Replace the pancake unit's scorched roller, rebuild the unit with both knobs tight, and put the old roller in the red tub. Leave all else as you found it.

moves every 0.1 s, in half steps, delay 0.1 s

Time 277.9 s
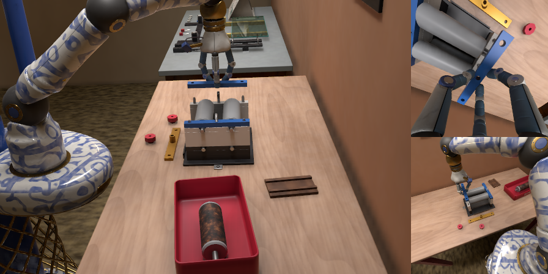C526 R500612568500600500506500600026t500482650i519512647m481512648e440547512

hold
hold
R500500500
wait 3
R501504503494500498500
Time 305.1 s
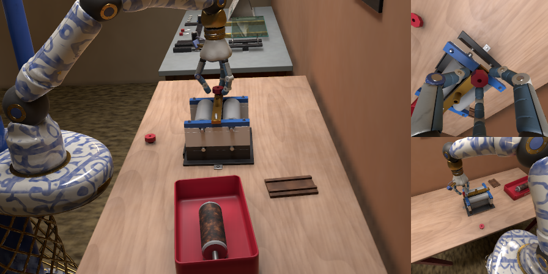C526 R500618568500600500594500534042t500471646i525515647m475514647e436543518

R500500500500386500500e517518478
R500500500499388502500
R500498500500388500500
R500500500500386500500
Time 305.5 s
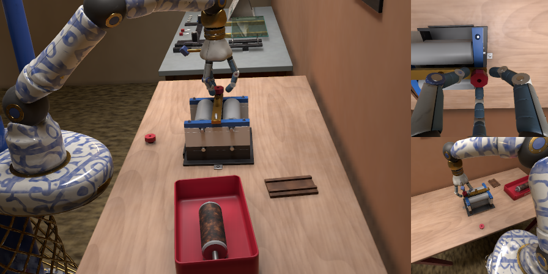C526 R500618568500600500549500587042t500471646i525515647m475514647e439546515

R500500500498386499500e518522480
R500500500498388499500
R500500500499388502500
R500500500499388502500
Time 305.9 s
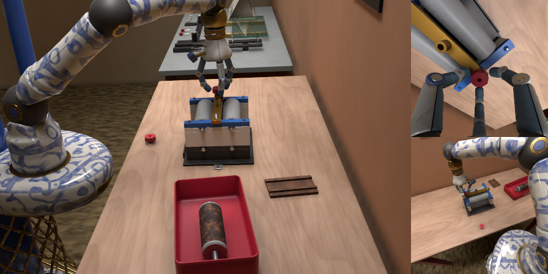C526 R500618568500600500460500591042t500471646i525515647m475514647e443551510

R500500500500386500500e517524482
R498500499500386500500
R498500499500388500500
R499500502500388500500e515526488
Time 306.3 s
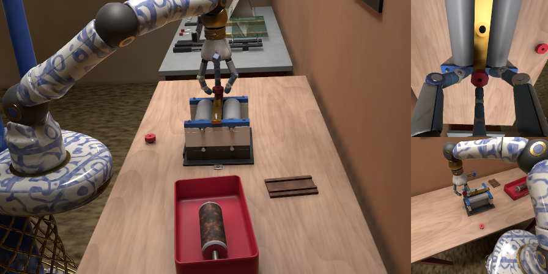C526 R500618568500600500406500533042t500471646i525515647m475514647e446556507

R500500500500386500500
R501500498498386499500e518534488
R500498500498390499500
R500500500500412500500e514526493
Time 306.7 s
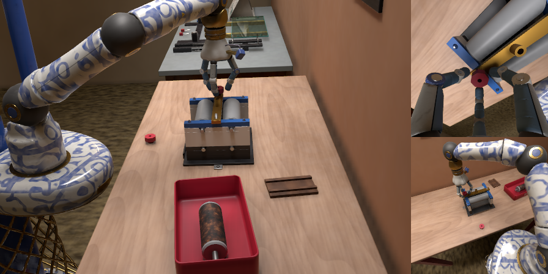C526 R500618568500600500412500453042t500471646i525515647m475514647e449562504

R500500500500438500500
R500500500500468500500
hold
hold
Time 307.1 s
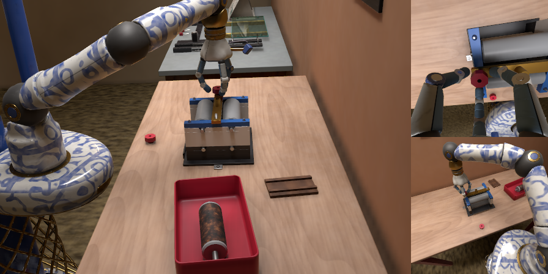C526 R500617568500600500436500423042t500471646i525515647m475514647e450564504

hold
R498500499500502500500t500505500i496497500m505497500
R497500501500506500500
R497500501500506500500t500505500i496497500m505497500
R500500500500506500500t500505500i495497500m505497500
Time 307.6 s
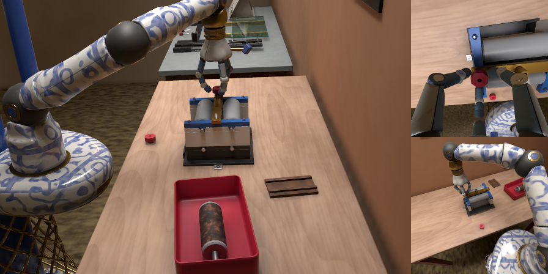C526 R500618568500600500434500425034t500475646i522513647m478512647e450564504

R500500500500510500500t500500501i499500500m505497500
R498500499500516500500t500501500i499500500m502499500
R498500499500530500500t500513494i483490491m517491491
R500500500500548500500t500524487i470483481m528484481
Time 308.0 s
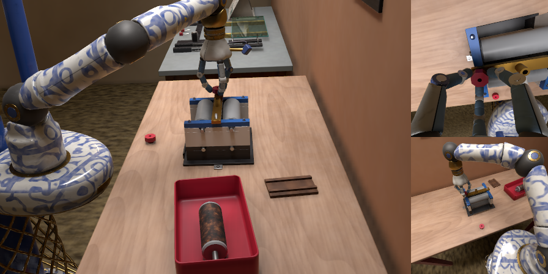C526 R500618568500600500427500431030t500476647i522512647m481511647e450563504

R500500500500574500500t500525487i469483480m529483479e495490504
R500498500500598500500
R500498500500608500500t500527485i467483477m531481476
R500498500501610498500t500529483i464481473m535479472
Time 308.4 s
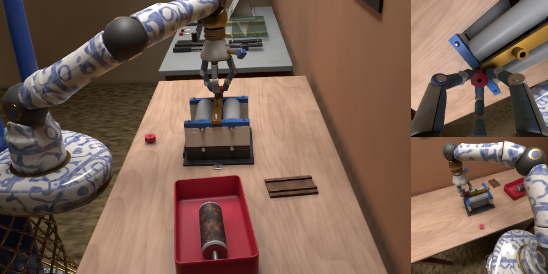C526 R500618568500600500402500482026t500478646i520510646m483510646e448559505

R498498499501612498500t500532480i461480468m537478467e486476507
R498498499500614500500i461480469m537477467
R500498500502614501500
R500496500501612498500
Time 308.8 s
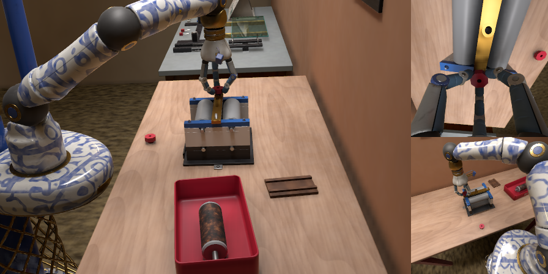C526 R500618568500600500414500551026t500479646i519510646m482510646e446556507

R500496500500612500500e487480513
R500498500500612500500
R500498500500610500500
R497496501500612500500
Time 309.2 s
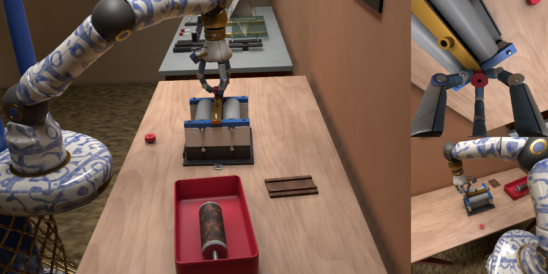C526 R500618568500600500488500599026t500479645i519510646m482510646e442550511

R500496500501612498500e485480516
R500496500501612498500
R500496500501612498500
R500496500500612500500
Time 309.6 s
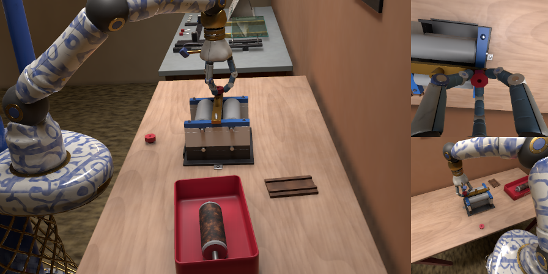C526 R500618568500600500564500577026t500479646i519510646m482510646e438545515

R500496500502612501500
R500496500503610499500i461481470e489488517
R500496500501610498500
R500496500500610500500
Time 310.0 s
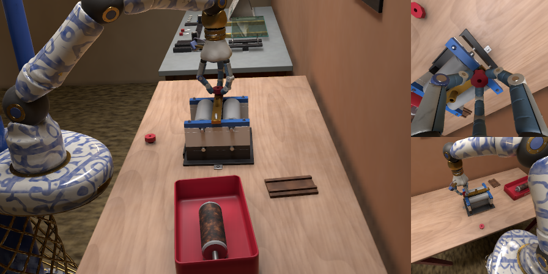C526 R500618568500600500600500507026t500479646i519510646m482510646e436543519

R500496500500612500500
R500496500500612500500
R500496500501612498500e489490517
R500496500501612498500
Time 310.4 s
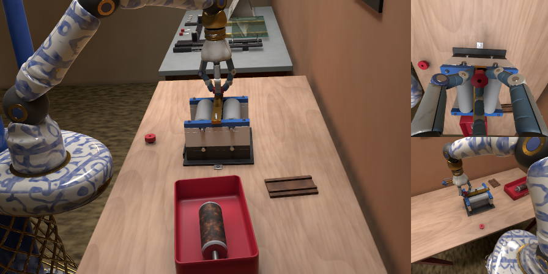C526 R500618568499600500574500433026t500479645i519510646m482510646e433540524

R498496499500612500500
R500496500500612500500
R500496500501612498500
R500496500501612498500
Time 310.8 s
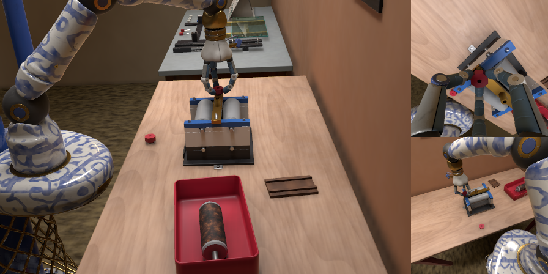C526 R500618568499600500502500400026t500479645i518510646m482510646e431539528

R499496502500612500500e493494514
R499496502500608500500
R500496500500588500500
R500496500500562500500
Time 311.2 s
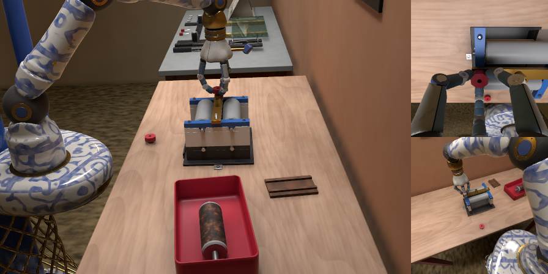C526 R500618568500600500431500428026t500479645i518511646m482510646e430538531

R500496500500532500500
hold
hold
R499496502498502499500t500524487i469484480m531481477e492498512
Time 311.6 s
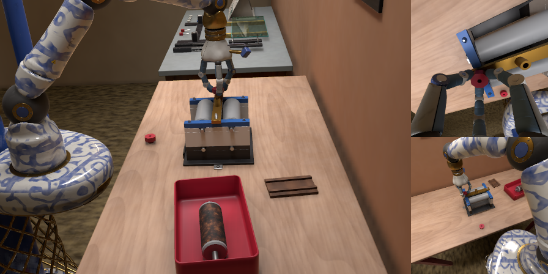C526 R500618568499600500417499444026t500479645i518511646m482510646e429538532

R499496502501506498500t500509496i488494495m512493494e489496517
R499498502501504498500t500499500i500500501m500500501
R499500502500498500500t500499500i501500500m499500500
R500500500500480500500t500499499i501500499m499500499
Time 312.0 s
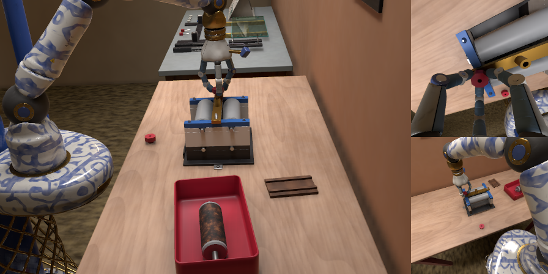C526 R500618568500600500416500446030t500477646i520512647m480511647e428537534

R500500500500456500500t500499499i501501499m499501499
R498500499500424500500t500495500i503502499m495503500
R498500499500400500500t500493501i504502500m494504500
R500500500500388500500t500495501m496502500
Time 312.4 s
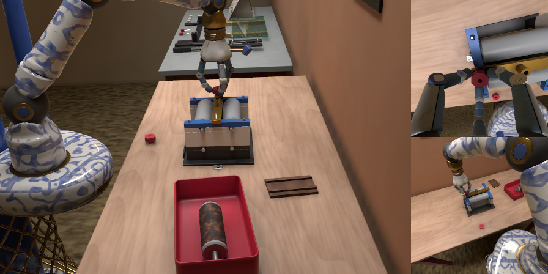C526 R500618568500600500444500417036t500474646i523513646m477513647e429538532

R500500500498386499500t500499501
R500500500498386499500
R498500499499386502500e513508477
R500500500499386502500
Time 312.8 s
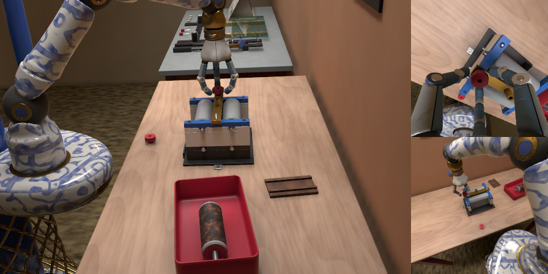C526 R500618568500600500523500403042t500471647i525514646m474514647e431538528

R501498498500386500500t500499500
R500498500500386500500
R498500499499386502500
R500500500499386502500e515510477
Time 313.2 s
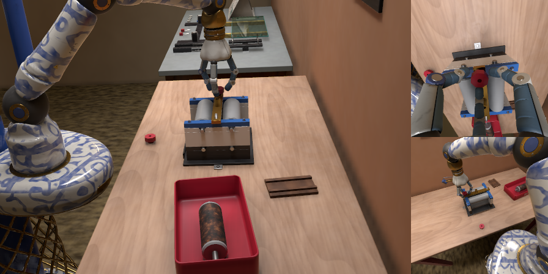C526 R500618568500600500587500451042t500470647i525514646m474514647e433540524

R500500500500386500500
R500500500500386500500
R500500500500386500500
R500498500500386500500e515516477
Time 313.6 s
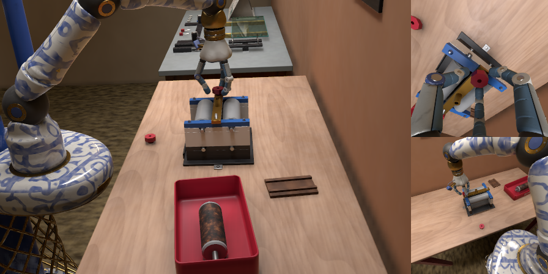C526 R500618568500600500595500531042t500470647i525514646m474514647e435542520

R498500499499386502500
R498500499497386501500
R500500500500386500500
R500498500500386500500
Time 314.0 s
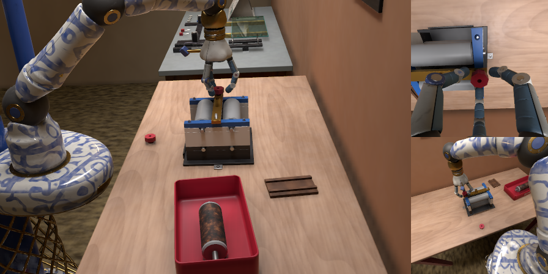C526 R500618568500600500541500591042t500470647i525514646m474514647e438545515

R500500500500386500500e517522478
R499500502498386499500
R499500497498388499500
R500500500499386502500e518524480
